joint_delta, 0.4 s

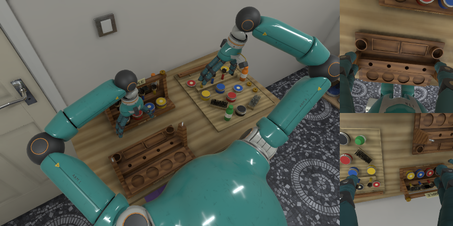R joints 52 126 15 110 -41 96 135, 356 -299 331, 15 18 -97, 5 98 18, 126, tips 0 -75 146, 12 74 147, -12 74 147. L joints 130 51 -69 104 -70 99 -5, 438 36 190, 0 0 -100, 0 -100 0, 126, tips 0 75 145, 12 -74 147, -12 -74 147. Torso joints 365. Base. Camera -68 218 924, 51 -35 -79, -58 -82 -1

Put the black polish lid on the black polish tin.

R624389332364387518397500 L499500499500500500500500
